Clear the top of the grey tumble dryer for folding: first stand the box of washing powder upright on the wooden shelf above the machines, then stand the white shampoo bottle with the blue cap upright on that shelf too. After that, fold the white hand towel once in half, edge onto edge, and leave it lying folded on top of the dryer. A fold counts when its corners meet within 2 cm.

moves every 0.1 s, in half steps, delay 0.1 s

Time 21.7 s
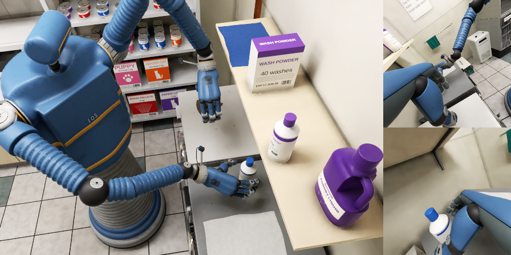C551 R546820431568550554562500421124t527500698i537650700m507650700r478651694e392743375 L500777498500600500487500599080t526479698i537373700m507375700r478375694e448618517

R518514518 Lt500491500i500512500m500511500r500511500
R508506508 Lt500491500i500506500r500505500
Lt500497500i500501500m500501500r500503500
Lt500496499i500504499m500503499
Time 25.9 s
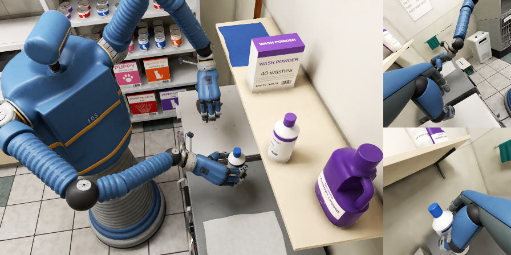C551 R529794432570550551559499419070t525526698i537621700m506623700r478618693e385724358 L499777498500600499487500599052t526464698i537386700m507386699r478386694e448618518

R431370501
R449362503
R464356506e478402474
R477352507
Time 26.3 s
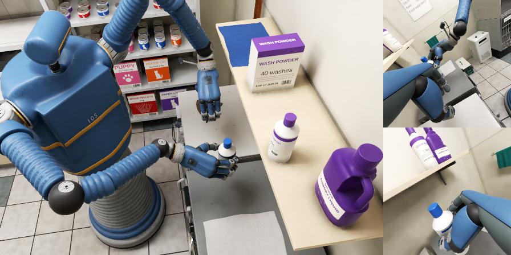C551 R520774432570550551559500420070t525526698i537621700m506623700r478618693e381709351 L499777498500600500487500599052t526464698i537386700m507386699r478386694e448618518

R485350507
R492346508
R494346510e487400505
R496346509t505524496i499487498r500498500
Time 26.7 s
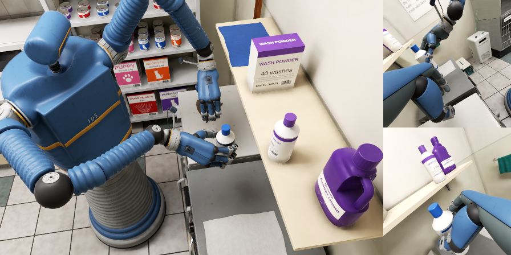C551 R519755433569550552560500420070t525526698i537621700m506623700r478618693e379696351 L499777498500600500487500599052t526464698i537386700m507386699r478386694e448618517

R496348509
R495348507
R493350508e481412516
R493350508e482418518
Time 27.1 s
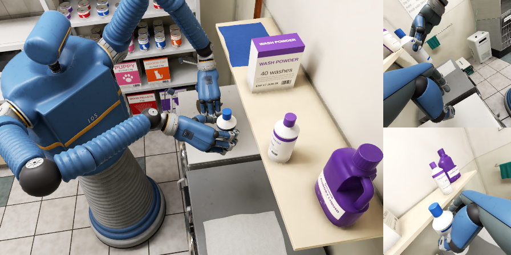C551 R519729435569550552560500420070t526526698i536621700m506623700r478618693e375676353 L499777498500600500487500599052t526464698i537386700m507386699r478386694e448618518

R493350508
R500350510
R510354510
R532362514e508444545
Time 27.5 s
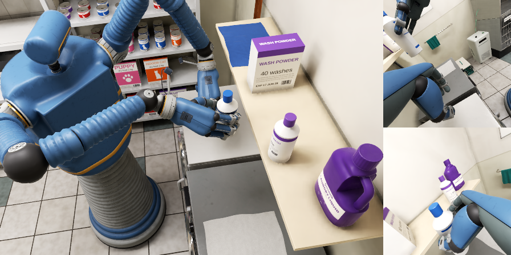C551 R520706436569551552561500420070t526526698i536621700m506623700r478618693e371661357 L499777498500600500487500599052t526464698i537386700m507386699r478386694e448618518

R557378516
R584402520
R607430521
R619460521
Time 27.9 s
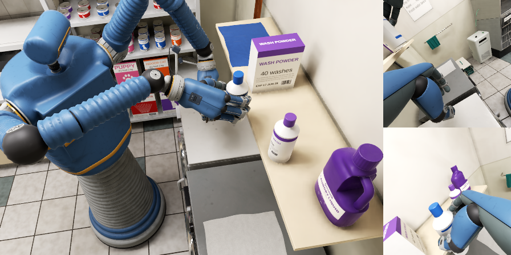C551 R532690440567552553561501421070t527526698i536621700m506623700r478618693e376655367 L499777498500600500487500599052t526464698i537386700m507386699r478386694e448618517

R623484520
R616498517
R603504514
R587504512
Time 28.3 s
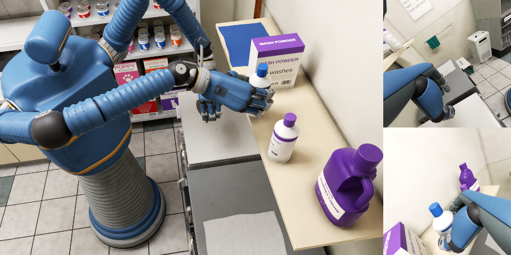C551 R550689443567552554562501422070t527526698i536621700m506623700r478618693e385658378 L500777498500600500487500599052t526464698i537386700m507386699r478386694e448618517

R570504509t502523496i500486498r500498500
R548502506
R527500502
hold
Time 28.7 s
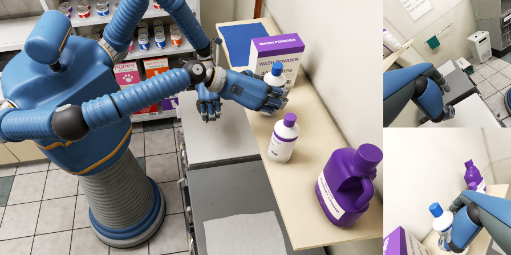C551 R563690445568551553562501421070t526526698i536621700m506623700r478618694e395664389 L499777498500600500487500599052t526464698i537386700m507386699r478386694e447618517

hold
hold
hold
R494506499
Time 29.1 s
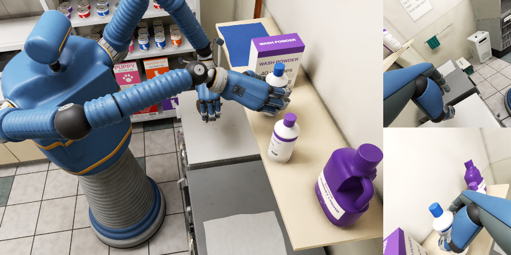C551 R563690445569550553561500421070t526526698i536621700m506623700r478618693e395664390 L499777498500600500487500599052t526464698i537386700m507386699r478386694e447618517

R494518499
R494524499
R493522497e515534503
R493516497
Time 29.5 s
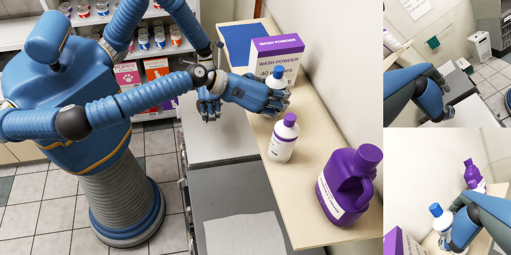C551 R564694445569550552561500420070t526526698i536621700m506623700r478618693e395665390 L499777498500600500487500599052t526464698i537386700m507386699r478386694e448618517

R491514498
hold
hold
hold
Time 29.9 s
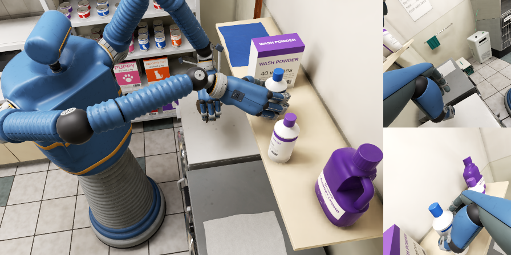C551 R563696445569550552561500420070t526526698i536621700m506623700r478617693e396668388 L499777498500600500487500599052t526464698i537386700m507386699r478386694e447618517

hold
hold
R496502499t502518498i500489499m501494499 L497498495500494500500
Rt500506500i500496500m500498500r500499500 L494500489500486500500
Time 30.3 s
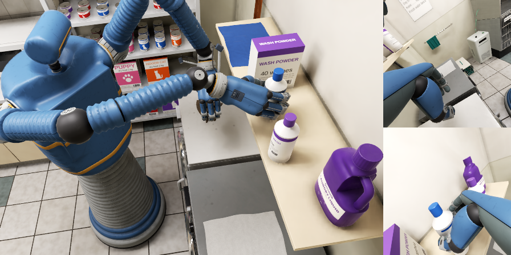C551 R563697445569550552561500420070t527526698i537621700m507623700r478617693e396668389 L499777498500600500486500599052t526464698i537386700m507386699r478386694e448618517

Rt499499500i500501500m500501500r500501500 L492502481500478500500
Rt499499500i500502500m500502500r500503500 L489504476500472498500
Rt500498500i500504500m500504500r500504500 L488506472500466498500
Rt500498500i500504500m500505500r500505500 L487508468500460498500
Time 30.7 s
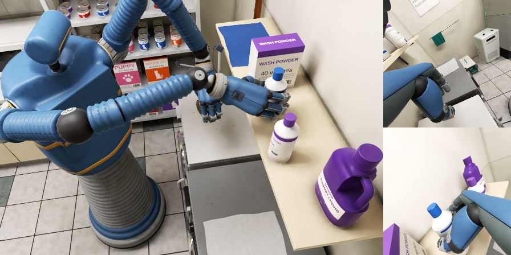C551 R563697445569550552561500420077t527522698i537624700m507625700r478620693e396668389 L499779494500600500472500596052t526464698i537386700m507386699r478386694e445617515

R494496499t499490500i500512500m500511500r500516500 L486508466498456498500
R491494498t499480499i500519500m500518500r500521501 L484508465498454498500
R479492490t500476500i500524500m500523500r500524500 L482510465498452498500
R465490479t501479500i500524499m500524499r500522499 L482510463500452498500
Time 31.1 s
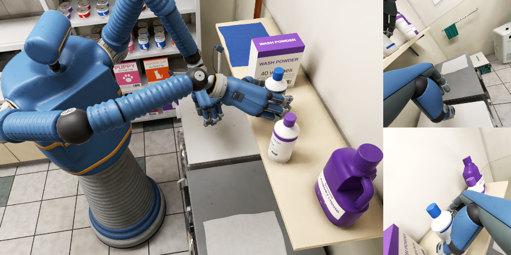C551 R563697444569550552561500420108t526507698i537641700m507641700r478639694e396668388 L497780489501600499451501587052t526464698i537386700m507386699r478386694e442616511

R445486463t501485500i500514500m500518499r500518499 L482510463500452498500
R429484448t500492500r500513500 L483510461500452498500
R414482437i500504500r500507500 L483510461500452498500
R403480429 L486510462500452498500e452526414
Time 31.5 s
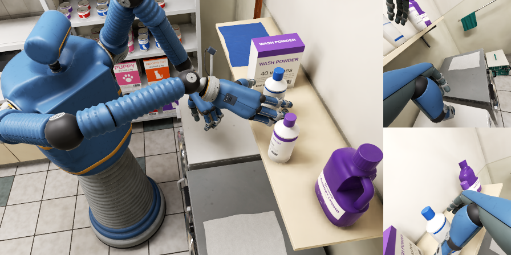C551 R555695438570549552560499420148t527487698i537660700m507663699r478662694e391665381 L495782483501600499429502570052t526464698i537386700m507386699r478386694e433618497

R394482427497496505500 L484510463498454498500e454522430
R386486427492492508500 L484510465498456498500e457520444
R382490430484486512500 L485510469498458498500e461518451
R380496430479482515500 L486508472500462498500e464516457
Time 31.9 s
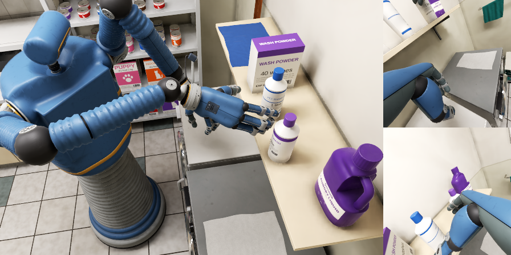C551 R537693425568552552562497421150t526487698i537663700m507663699r478663694e374658363 L493785476502600498411503546052t526464698i537386700m507386699r478386694e422622483

R382508430475478518500 L488506474500468498500e469516462
R388524430473478518500 L489504478500476500500e474514467
R405550431471476519500 L493502485500484500500e485512477
R426574432470476521500e453516453
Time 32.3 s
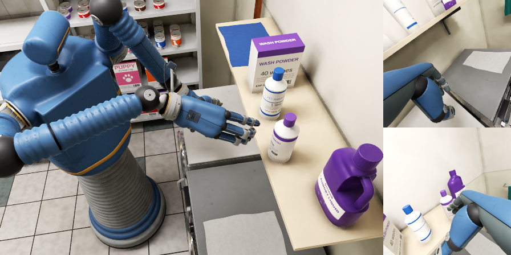C551 R518696414558565550570492429150t527487698i537663700m507663699r478663694e359654352 L492786473503600499405503531052t526464698i537386700m507386699r478386694e416623478

R450596439468474521500
R471610445468474521500
R487620452469476519500
R498622453471480517500
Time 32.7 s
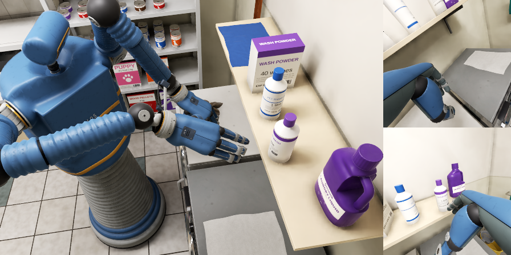C551 R512712405545577546580489440150t526487698i537663700m507663699r478663694e355656347 L492786472503600499405503530052t526464698i537386700m507386699r478386694e415623477

R505624456472480514500
R507624457472482514500e541554499
R507626457474482514500 L496496501
R507626459474482514500
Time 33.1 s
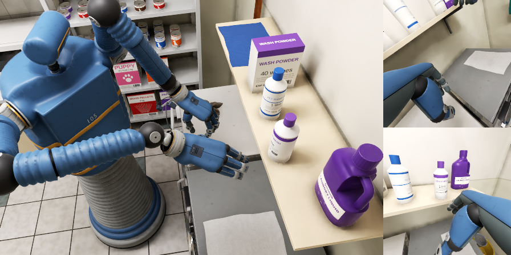C551 R512735396531588537588489453150t527487698i537663700m507663699r478663694e360664346 L492786472503600499405503530052t526464698i537386700m507386699r478386694e415623477

R507626459474482514500
R507626459472484512500
R509626459472484512500
R508626461472482512500
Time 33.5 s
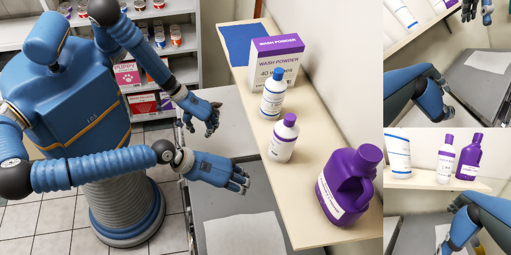C551 R514757389520595526593490465150t526487698i537663700m507663699r478663694e367672347 L492786472503600499405503530052t526464698i537386700m507386699r478386694e415623477

R508626461472482512500
R508626461474482512500
R508628461474484512500
R508628463474484512500
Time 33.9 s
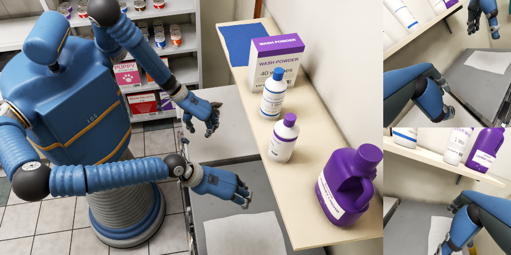C551 R515778382509599514597494477150t526487698i537663700m507663699r478663694e374682350 L492786472503600499405503530052t526464698i537386700m507386699r478386694e414623477

R507628466474484510500
R506626472475484510500
R504616479
R501606485
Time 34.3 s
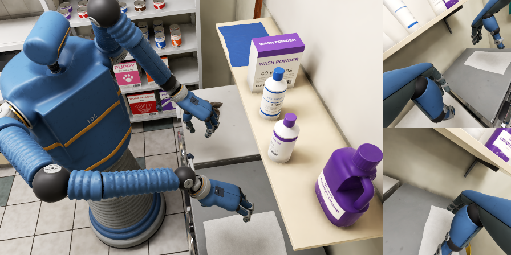C551 R516799376501600502599499486150t526487698i537663700m507663699r478663694e382693354 L492786472503600499405503530052t526464698i537386700m507386699r478386694e414623477

R498588492
R495572495
R496546499497500497500
hold
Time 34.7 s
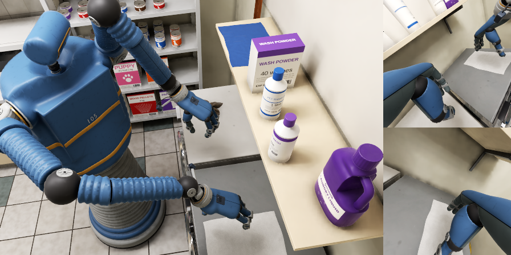C551 R516812375501600501599499487150t526487698i537663700m507663699r478663694e384699356 L492786472503600499405503530052t526464698i537386700m507386699r478386694e414623477

hold
hold
hold
R505516503
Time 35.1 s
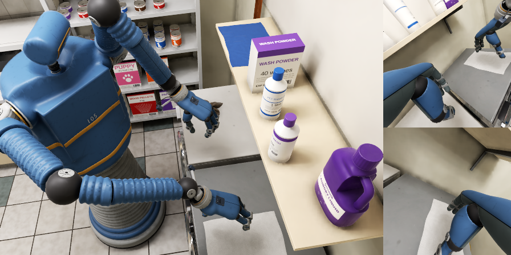C551 R516814374502600500599498487150t526487698i537663700m507663699r478663694e384700356 L492786472503600499405503530052t526464698i537386700m507386699r478386694e415623477

R515538505
R524564507
R530576508
R532582505
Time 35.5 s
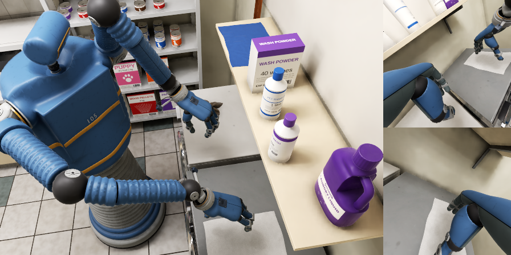C551 R519820375501600500599499487150t526487698i537663700m507663699r478663694e387705358 L492786472503600499405503530052t526464698i537386700m507386699r478386694e415623477

R528580506
R522572505
R515562505
R511552504
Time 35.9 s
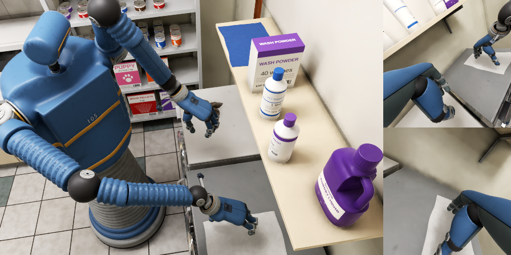C551 R525835376501600500599499488150t527487698i537663700m507663699r478663694e392720367 L492786472503600499405503530052t526464698i537386700m507386699r478386694e414623477

R504546501
R500544502
R498542500
R496534501
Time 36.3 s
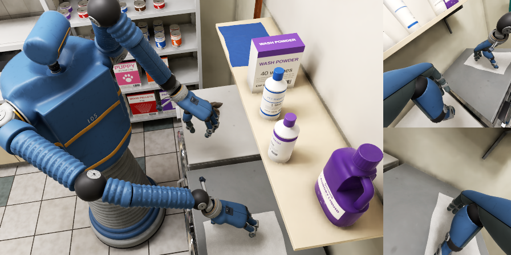C551 R526843376501600500599499487150t526487698i537663700m507663699r478663694e394728371 L492786473503600499405503530052t526464698i537386700m507386699r478386694e414623477

R496526501
R495520503
R494514501
R492510502
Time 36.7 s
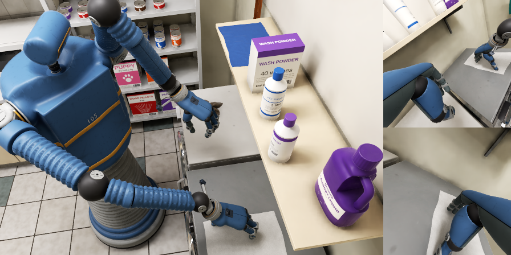C551 R526847376502600500599498487150t526487698i537663700m507663699r478663694e394732373 L492786472503600499405503530052t526464698i537386700m507386699r478386694e415623477

hold
hold
hold
R494500501
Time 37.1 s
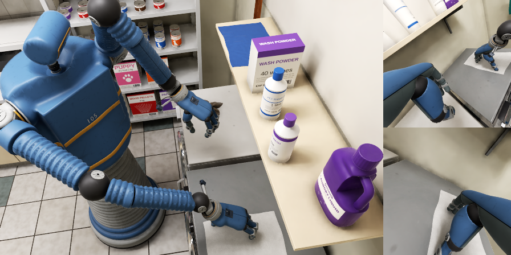C551 R526848376501600500599498487150t527487698i537663700m507663699r478663694e394732373 L492786472503600499405503530052t526464698i537386700m507386699r478386694e415623477

hold
hold
R492500502m501500501
hold
hold
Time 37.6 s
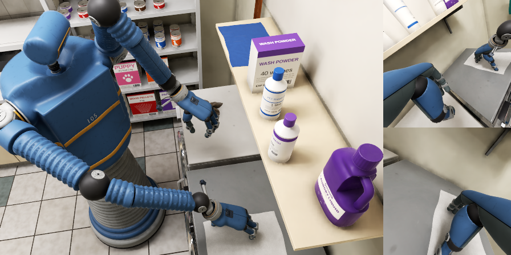C551 R527848376502600500599498487151t527486697i537663700m507663700r478663694e394732374 L492786472503600499405503530052t526464698i537386700m507386699r478386694e415623477

hold
R490500512
R491502524
R488502539
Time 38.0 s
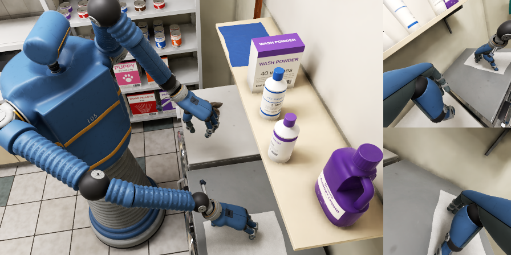C551 R526848377502600499599498487151t525487697i537663700m507663700r478663694e394732374 L492786472503600499405503530052t526464698i537386700m507386699r478386694e415623477

R487502554
R484502569
R485502579t502501500m500499500
R485502589
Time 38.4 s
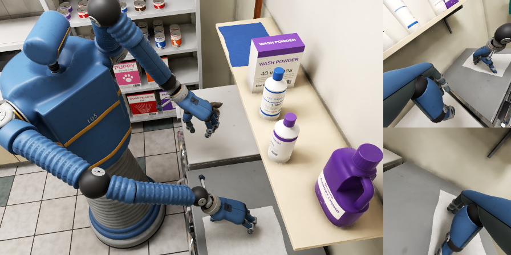C551 R526848386502600499599498487151t525486697i537663700m507663700r478663694e396728375 L492786472503600499405503530052t526464698i537386700m507386699r478386694e415623477

R484502596t503501500
R483502598
R481502600t503502500e515502531
R481502600t503503500e516506533
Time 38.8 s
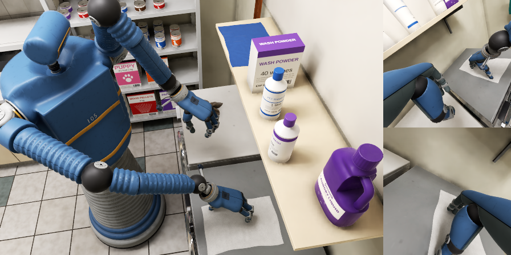C551 R524848400502600499599498487150t526487697i537663700m507663700r478663694e399724379 L492786473503600499405503530052t526464698i537386700m507386699r478386694e415623477

R481502600t503505501e516510535
R482502602502500500500t503505501
R483502600m499500499
R484502596t502503501
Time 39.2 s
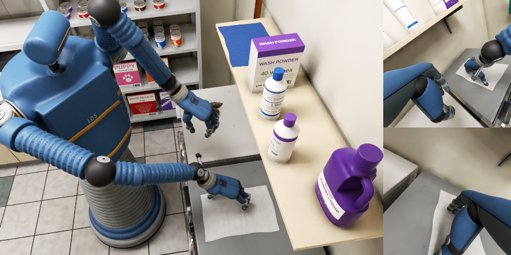C551 R522848416502600499599498487146t527491697i537663700m507663699r478663694e401723383 L492786472503600499405503530052t526464698i537386700m507386699r478386694e415623477

R485502591
R487502579
R486502569m501500501
R488502556
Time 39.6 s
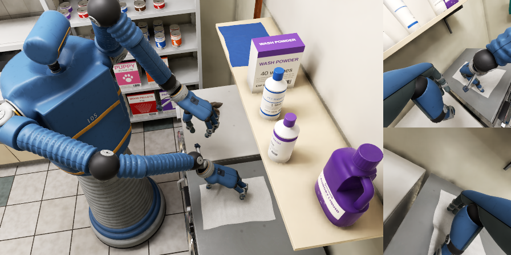C551 R521848429501600499599499487146t527491698i537663700m506663699r478663694e404723389 L492786473503600499405503530052t526464698i537386700m507386699r478386694e415623477

R490500545
R492494530
R494484518
R495468507m500499500
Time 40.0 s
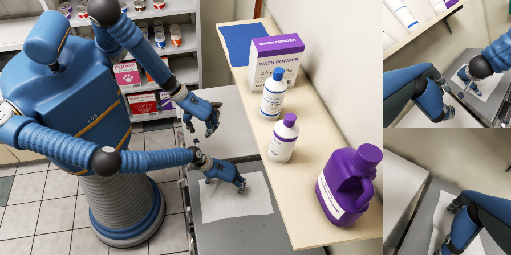C551 R520848434502600499599498487145t528492698i537663700m507663700r478663694e404722391 L492786473503600499405503530052t526464698i537386700m507386699r478386694e414623477

R495452503t500499500e497484488
R496458499t498496500e498486492
R494474499t498495500e500498498
hold
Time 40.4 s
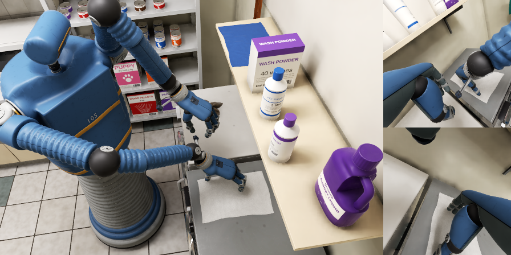C551 R520842435503600500599497487149t527488698i537663700m507663700r478663694e404718389 L492786472503600499405503530052t526464698i537386700m507386699r478386694e414623477

R496494501
hold
hold
hold
hold
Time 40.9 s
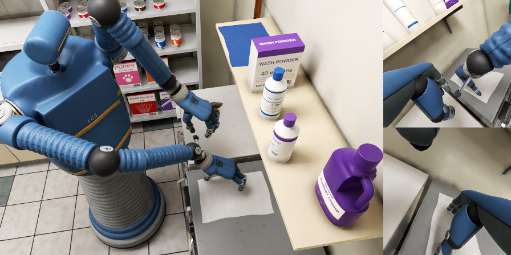C551 R520842435502600500599498487150t526487698i537663700m507663700r478663694e404718389 L492786472503600499405503530052t526464698i537386700m507386699r478386694e414623477

R494496499
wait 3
R491488486t500507500i500491500m500492500r500491500
R485478469500496500500t500511500i500488500m500488500r500488500
R476464446500494500500i500490499m500488500r500488500
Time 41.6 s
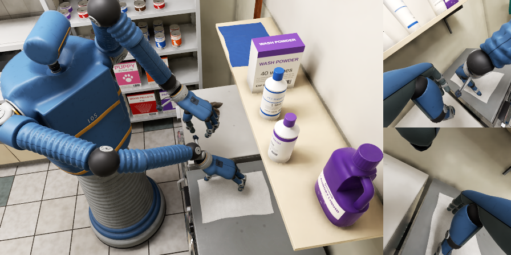C551 R520841434502600500599498487141t527490698i537656700m507658700r478658694e403717387 L492786473503600499405503530052t526464698i537386700m507386699r478386694e414623477

R470456429500492500500i500490499m500488500r500488500 L495498497
R464448412500490500500i500488500m500488500r500487500 L498504482500498500500e514512491
R459442398500488500500t500504498i500487500m500488500r500488500 L502510463500494500500e512518481
R457436389500486502500t500510500i500487500m500488500r500488500e450450413 L507520441500490498500e510528469
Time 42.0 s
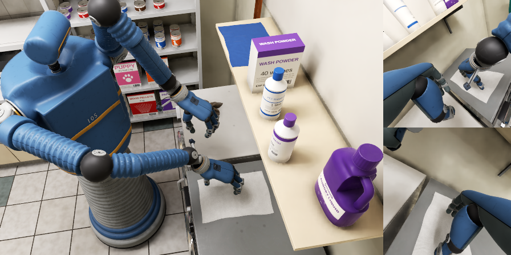C551 R516834423504600499600496492116t527499698i537641700m507641700r478641693e398709375 L492787471503600499405503530052t526464698i537386700m507386699r478386694e415624476

R454434385500486502500t500512500i500488500m500488500r500488500 L512526424502486498500e503536458
R457438391500488502500t500512500i500487500m500488500r500488500 L512530413502484498500e499544449
R460442402500488502500t500511500i500488500m500488500r500488500 L511530410500484498500e501546451
R465448414500490502500t500511500i500488500m500488500r500488500 L509532410500486498500e513544456
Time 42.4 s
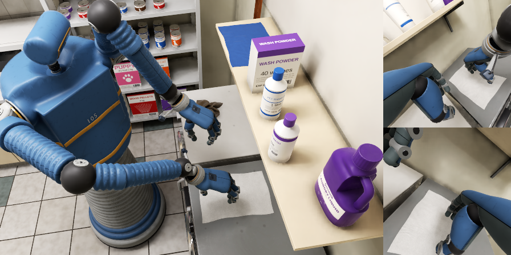C551 R510825405504600500600496499086t527514698i537624700m507626700r478625694e388700361 L495791459503600500402503522052t526464698i537386700m507386699r478386694e414629470

R469454425500490502500t500511500i500495500m500495500r500495500 L510538414498486498500e527546463
R471458433500492502500t500511500i500496500m500495500r500495500 L511542418498484498500e537550465
R473462441500492502500t500511500i500498500m500497500 L508554425498486500500e550554468
R475464442498494502500t499500500i500500501m500499500 L506566435498490500500e570562472
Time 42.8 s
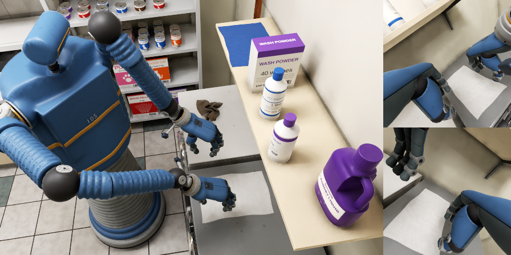C551 R505818392504600500600496505063t527527698i537615700m507616700r478616694e382694354 L497798445503600500401503513052t526464698i537386700m507386699r478386694e417636464

R479470451498496502500t500504499i500496499m500497499 L504574452500494498500e586564483
R485480470t500503500i500499500m500499500 L502574471e600560496
Rt500506500 L501560487e593550506
Rt500501500 L502536498
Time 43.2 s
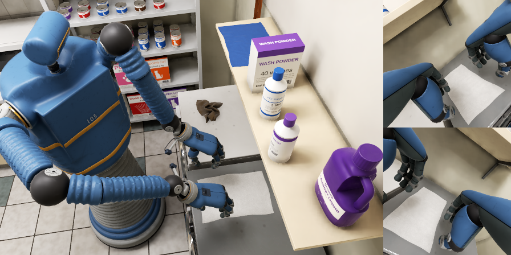C551 R503814385504600500600496508055t527532698i537613699m507614699r478615694e378691351 L498810437503600501400503509052t526464698i537386700m507386699r478386694e428644462

Rt500508499i500495499m500497499
R495496505500500500500t500502500i500499500m499500500
Rt500504500i500498500m500499500
Rt500498501i500503501m500501501
